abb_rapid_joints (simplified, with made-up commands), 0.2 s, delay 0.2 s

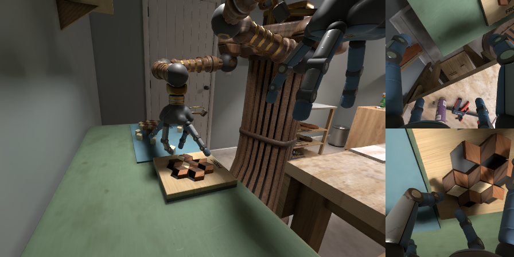R joints 16 83 -93 90 83 -87 56, 671 68 86, 0 0 -100, 94 33 0, 39, tips 0 -29 179, 146 0 158, 0 29 179, -144 0 160. L joints -19 102 81 96 -103 -98 11, 633 529 334, 0 0 -100, 0 -100 0, 195, tips 0 110 179, 110 0 179, 0 -110 179, -110 0 179. Torso joints 298. Base. Camera 1018 635 377, -58 -76 -30, -80 59 4
T_ROB_R: MoveAbsJ [15.7,83.0,-93.1,90.5,82.6,-86.5,55.9], v10, fine, tool0;
T_ROB_R: g_MoveTo 38.7;
T_ROB_R: Set_thumb [0.0,-29.1,179.0];
T_ROB_R: Set_index [146.1,0.0,157.5];
T_ROB_R: Set_middle [-0.1,29.2,179.0];
T_ROB_R: Set_ring [-143.9,0.0,159.6];
T_ROB_L: MoveAbsJ [-19.2,102.2,80.8,95.9,-103.0,-97.6,11.5], v10, fine, tool0;
T_ROB_L: g_MoveTo 195.4;
T_ROB_L: Set_thumb [0.0,109.8,178.8];
T_ROB_L: Set_index [109.8,0.0,178.8];
T_ROB_L: Set_middle [0.0,-109.9,178.8];
T_ROB_L: Set_ring [-109.8,0.0,178.8];
Set_torso [298.3];
Set_base [0.0,0.0,0.0];

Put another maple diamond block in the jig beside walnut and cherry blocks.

T_ROB_R: MoveAbsJ [27.4,83.4,-94.4,98.8,82.9,-86.7,48.7], v300, fine, tool0;
T_ROB_R: g_MoveTo 38.5;
T_ROB_R: Set_thumb [0.0,-29.0,179.3];
T_ROB_R: Set_index [146.1,0.0,157.7];
T_ROB_R: Set_middle [-0.1,29.2,179.3];
T_ROB_R: Set_ring [-146.9,0.0,156.6];
